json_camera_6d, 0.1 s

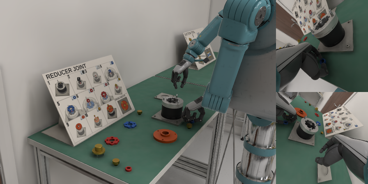R 215 -32 1460, -3 93 35, -88 15 -45, 10, tips 16 29 124, 15 65 126, 7 43 74. L 248 144 1280, -6 94 35, 98 -1 21, 8, tips 17 -30 106, 18 -62 108, 6 -44 67. Base. Camera 589, 3 -93 -36
{"right": {"position": [0.215, -0.032, 1.460], "rotation": [0.470, 0.324, -0.821, -0.882, 0.146, -0.448], "gripper": 0.010, "thumb": [0.016, 0.029, 0.124], "index": [0.015, 0.065, 0.126], "middle": [0.007, 0.043, 0.074]}, "left": {"position": [0.248, 0.144, 1.280], "rotation": [-0.206, -0.354, 0.912, 0.977, -0.015, 0.215], "gripper": 0.008, "thumb": [0.017, -0.030, 0.106], "index": [0.018, -0.062, 0.108], "middle": [0.006, -0.044, 0.067]}, "base": [0.000, 0.000, 0.000]}

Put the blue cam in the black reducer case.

{"right": {"position": [0.215, -0.032, 1.460], "rotation": [0.470, 0.324, -0.821, -0.882, 0.146, -0.448], "gripper": 0.011, "thumb": [0.016, 0.028, 0.124], "index": [0.015, 0.065, 0.125], "middle": [0.007, 0.043, 0.074]}, "left": {"position": [0.247, 0.130, 1.275], "rotation": [-0.206, -0.353, 0.913, 0.977, -0.014, 0.215], "gripper": 0.000, "thumb": [0.018, -0.034, 0.105], "index": [0.018, -0.057, 0.106], "middle": [0.007, -0.044, 0.065]}, "base": [0.000, 0.000, 0.000]}
